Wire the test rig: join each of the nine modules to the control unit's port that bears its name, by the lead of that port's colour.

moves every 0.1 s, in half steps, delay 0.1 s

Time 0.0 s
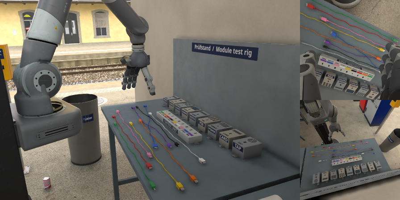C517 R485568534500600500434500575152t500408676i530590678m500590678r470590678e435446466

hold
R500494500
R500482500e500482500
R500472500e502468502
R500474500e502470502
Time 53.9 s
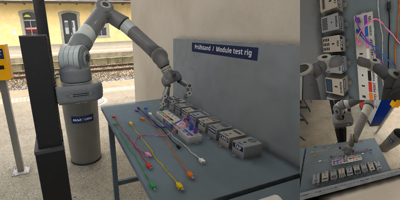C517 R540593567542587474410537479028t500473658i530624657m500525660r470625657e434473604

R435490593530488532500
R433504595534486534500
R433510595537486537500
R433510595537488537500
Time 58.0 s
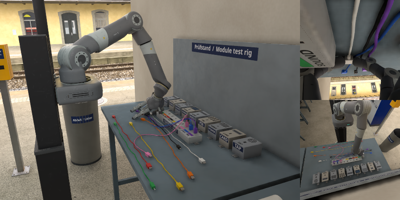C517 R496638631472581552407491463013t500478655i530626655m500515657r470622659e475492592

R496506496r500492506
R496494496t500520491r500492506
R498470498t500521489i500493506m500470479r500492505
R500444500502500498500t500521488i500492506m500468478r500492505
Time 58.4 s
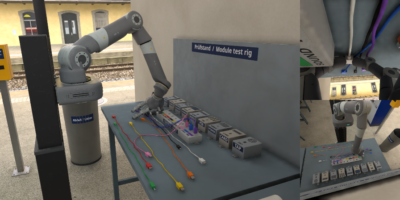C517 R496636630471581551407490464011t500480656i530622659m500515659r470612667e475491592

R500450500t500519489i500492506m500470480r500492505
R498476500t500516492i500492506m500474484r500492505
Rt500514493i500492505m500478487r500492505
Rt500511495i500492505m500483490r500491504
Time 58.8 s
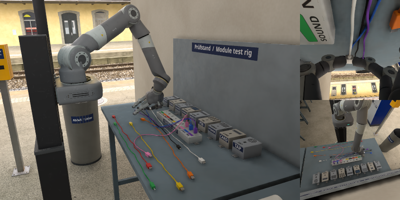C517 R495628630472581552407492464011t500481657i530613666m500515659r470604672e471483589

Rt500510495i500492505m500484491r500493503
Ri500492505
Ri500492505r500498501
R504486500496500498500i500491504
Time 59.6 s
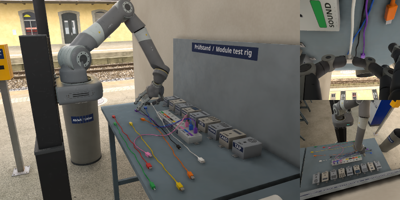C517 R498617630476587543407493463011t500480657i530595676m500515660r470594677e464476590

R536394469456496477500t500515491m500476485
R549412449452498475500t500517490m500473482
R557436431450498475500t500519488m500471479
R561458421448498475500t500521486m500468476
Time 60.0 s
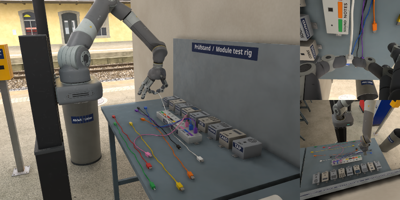C517 R507597620491599513407497463011t500481657i530594676m500515660r470595676e443464592

R563474415448500475500
R561484413448502475500t500522486m500467476
R561488411446502477500
R561492409446502477500
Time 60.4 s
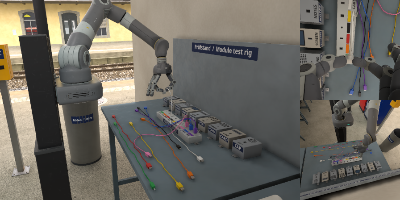C517 R520591601508597476407499464011t500481657i530594676m500515660r470595677e433470601

R561498405446502479500
R561508401448502481500
R561520401448502481500
R553548413454500483500
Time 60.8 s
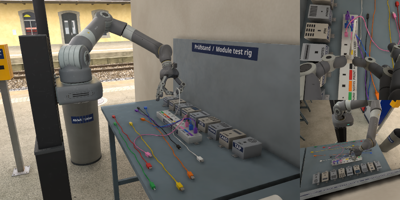C517 R534591579520579441406498466011t500481657i530594676m500515660r470595677e432489614

R541582433462500485500
R525602456474500490500e514646526
R510608478e508624514
R502592490e508582504
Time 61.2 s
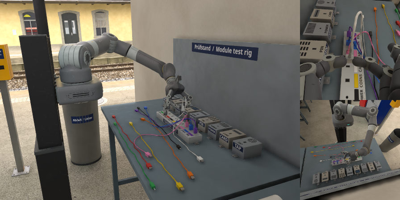C517 R541606567525561425406498467011t500481657i530594676m500515660r470595677e436518622

R500566494e510546500
R500538496500500500500
R500516500t500520487m500468478r500499500
Rt500518490i500496502m500472482r500497501
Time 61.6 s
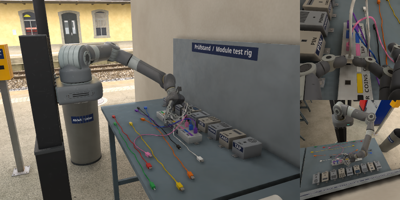C517 R542621565525560424406498467011t500481657i530594676m500515660r470595677e438532622

Rt500514492i500492503m500477486r500495502
Rt500511494i500494502m500482490r500495502
R500500500i500499500r500498501
R500504502498500500500i500504499r500501499
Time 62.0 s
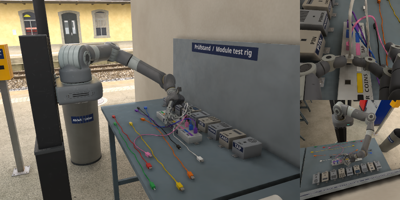C517 R542621565525560424406498467011t500481658i530588679m500515660r470591678e438532622

R500506502
R502508500i500504499r500503498
R502508500
R500508500
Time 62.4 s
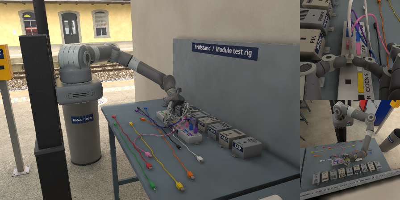C517 R542623566525559424406498467011t500481658i530593677m500515660r470592677e438533622

R500508500
R500508500t500513493i500501499m500479488r500501500
R500508498t500515492m500475485
R500508498t500517490m500473482r500501500
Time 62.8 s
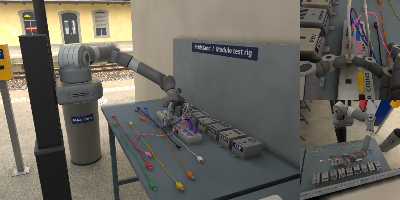C517 R542623566525559424406498467011t500481658i530594677m500515660r470594676e438534622

Rt500519488m500470479
Rt500521487m500467477
Rt500522486m500466475
R500508498
R500512498
R500514498
R500516498500502500500
R500516498
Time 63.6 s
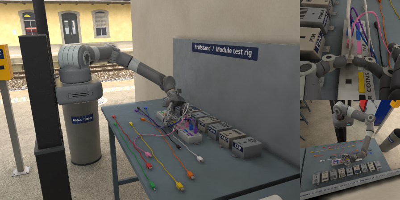C517 R542624566525559423405498467011t500481657i530594676m500515660r470595676e438534622

R500516498500500500500
hold
hold
hold
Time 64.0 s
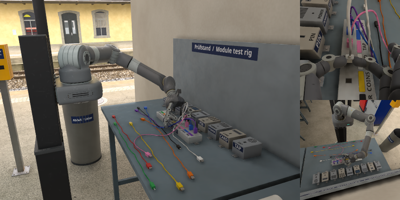C517 R542625566525559423405498468011t500481657i530594676m500515660r470595676e438535622

hold
R500516494
R500518494
R500522496
R500524496
R502524494
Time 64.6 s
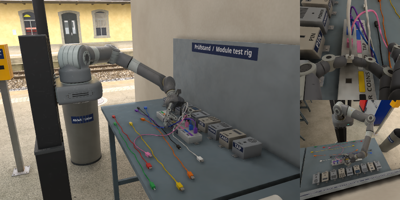C517 R542625566526559423405499467011t500481657i530594676m500515660r470595676e438536622

hold
R500518498
hold
R500516498i500501500m500466476
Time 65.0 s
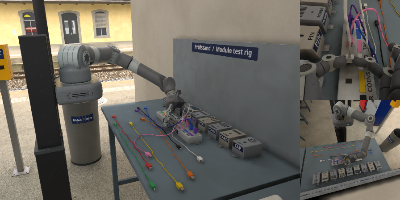C517 R542626566525559423405498468011t500481657i530594676m500515660r470595676e439536622

R500508498t500515491i500508496m500475484r500508496
R500500498t500502498i500520489m500494495r500520489
R500498496t500492501i500522486m500509500r500520488
Rt500490501i500520486m500511500r500516489
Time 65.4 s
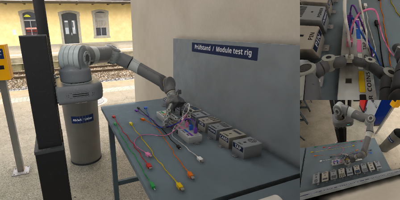C517 R542625566525559424405498468011t500481657i530602673m500515660r470602673e439535622

Rt500490501i500513490m500512501r500514489
R500496502t500495500m500506501
R496480514502500498500t500499500i500504497
R492464526508500496500i500502498m500499500
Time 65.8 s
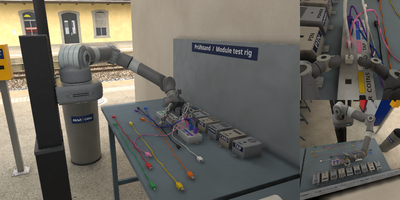C517 R542625566525559423405498468032t500471658i530623658m500527660r470623658e438535622

R490458524522500488500
R492458516536500481500
R494460510542500477500
R494462506546500477500
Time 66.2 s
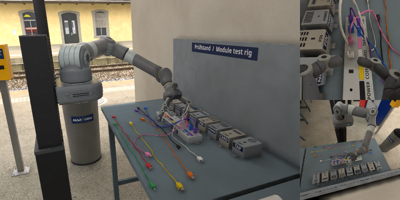C517 R540616571533570437406516469031t500472658i530624657m500526660r470624657e432523623

R494458506546500477500
R494448506544500477500
R488422506534498488500e487374454
R476400510524496504500
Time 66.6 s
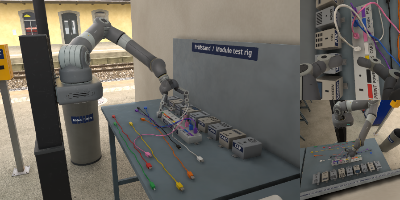C517 R539607573545580460411539477030t500472658i530624657m500526660r470624657e428497618

R448412513524494520500e475384438
R422440513528490532500e477400436
R412470513529486536500e495406426
R408494513531486536500e519408414
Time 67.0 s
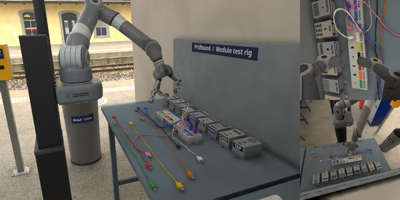C517 R525589577534593483407530480030t500472658i530624657m500526660r470624657e422471605

R406506509533488538500e537416405
R404510509535488539500e547430403
R402512511539486537500e553446409
R400512513541486537500e555464425
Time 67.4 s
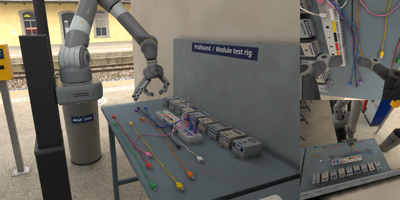C517 R506590579512599506404513477030t500472658i530624657m500526660r470624657e428453585

R400522513542486535500e565486449
R402536511542486533500e580512477
R414554509540486529500e602542507
R432572507538488525500e624574526
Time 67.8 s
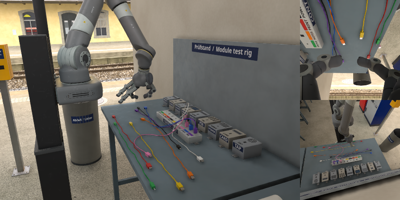C517 R481596583483591539406497467030t500472658i530624657m500526660r470624657e441449573

R446586505534490522500e636600532
R460596503524492516500e626612530
R470598502516494510500e606608526
R478578502e570586519
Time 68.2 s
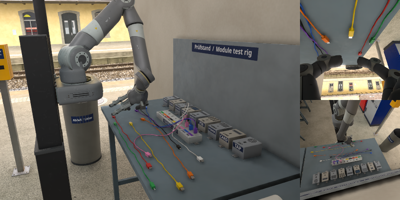C517 R470615585469578555409493460030t500472658i530624657m500526660r470624657e466467579

R486554500e538556515
R492526500
hold
hold
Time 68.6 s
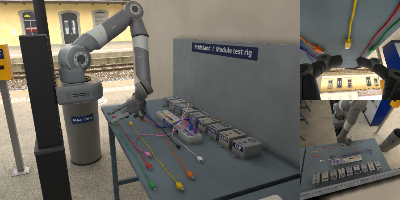C517 R467625585468576556409492459030t500472658i530624657m500526660r470624657e477481582

R498530508t500501500m500498500
R496556514498502500500t500502499i500500501m500496499
R496554512t500508496i500498503m500487494r500495504
R498538506t500502499i500499501m500496499r500500501
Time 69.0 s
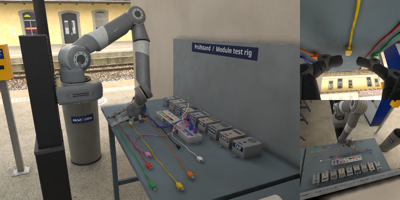C517 R467632587468576556409492459027t500473658i530625656m500523659r470624657e479486584

R498526502t500508497i500496503m500489495r500495504
R498520500t500498502i500502498m500506503r500503498
R500514500i500507494m500506503
R502512500i500504496m500509504
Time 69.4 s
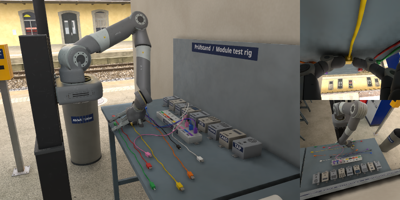C517 R466637588468576556409491460016t500478655i530622660m500517657r470623658e482493585

Rt500495503i500503497m500504502
Rt500494505
Rt500493505i500501500
Rt500492506
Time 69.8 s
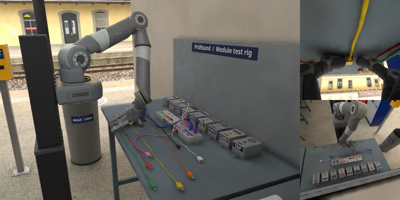C517 R466638588469577556409493459021t500479655i530625656m500523660r470625657e482493585

Rt500500505i500499501m500496500
Rt500502504m500495500
Rt500502503m500495500
R500510498t500501502m500495500
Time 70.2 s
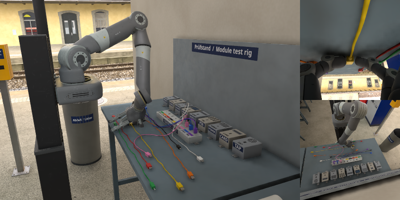C517 R467638588469577556409493459018t500480656i530625657m500521660r470625657e482493585

Rt500501502m500495500
Rt500496502m500499499
Rt500504499i500498502m500487493r500498502
Rt500512494i500494505m500476484r500495504
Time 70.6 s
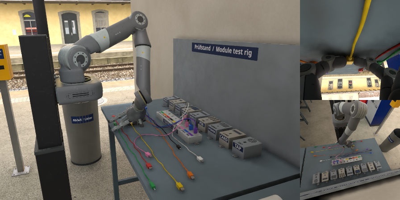C517 R467637588469577556409493459013t500481656i530625657m500517661r470624657e482493585

R498508498t500518490i500491508m500469477r500491507
R498496498m500471479r500492507
R500480498t500520490m500470479r500492506e490484500
R500456500i500492507m500469479r500492506e480460494
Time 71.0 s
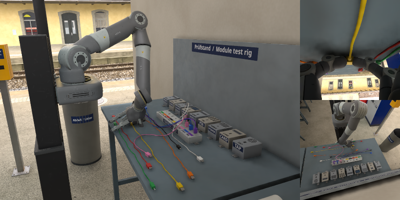C517 R467637588469577556409492460010t500481655i530622660m500514659r470617664e481492585

R500442500i500491506m500469478r500492505e472444490
R500458500t500516491i500491506m500472481r500492505
Rt500515492i500494504m500473483r500492505
Rt500514492m500474483r500492505
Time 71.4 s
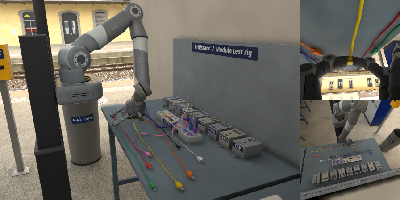C517 R467627587469577556409492460009t500482656i530605672m500515659r470606671e476483584

Rt500511494i500501499m500479487r500492504
Rt500508496m500484491
R500496500i500504498m500485492
R508478502494500498500r500498501
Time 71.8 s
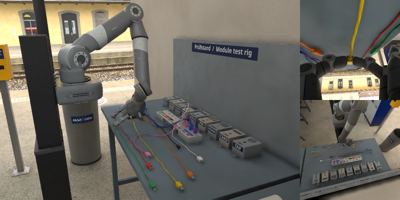C517 R467627588468577556409492460010t500482656i530600675m500515660r470597676e476483584

R516456504486500494500
R522434508476500490500i500505496m500483490r500498501
R526422510468500488500t500509495m500482490r500499500
R534420508464500485500t500512494i500504497m500479488e366408496
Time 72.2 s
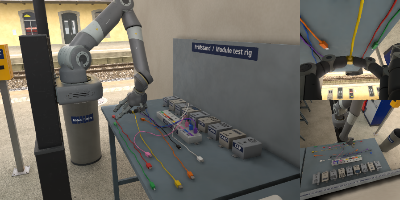C517 R471616588473585545408492461010t500482656i530603673m500515660r470596676e464470584

R540426505462498485500t500514492m500476485r500499500e374430494
R546430503460498485500t500516490m500472481e390452496
R562436497456500481500t500518489m500470479e402478513
R574444491454500479500t500519488m500468477e417506539
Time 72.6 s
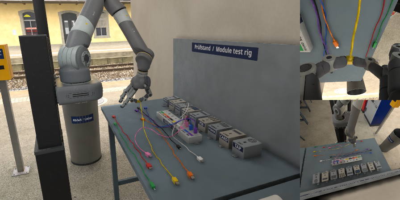C517 R479602588481595523408491462009t500482656i530602674m500515660r470594676e438454583

R584458483450500479500t500521488m500467477
R588470479448500477500
R592480477450500477500
R594486477450500477500
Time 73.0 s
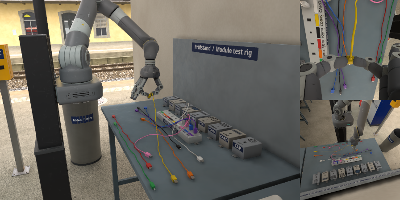C517 R499592583498599483406492466009t500483656i530602674m500515660r470594676e424460594

R598494479450498479500
R600502483450498479500
R600514485452500479500e527628566
R600528487454500479500e539632553
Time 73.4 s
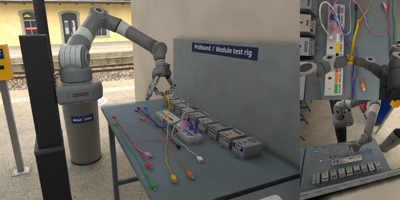C517 R521590578511586449406493468009t500483656i530602674m500515660r470594676e424483612

R584558489462498481500
R562590493470498486500
R536602495482498492500
R516600496
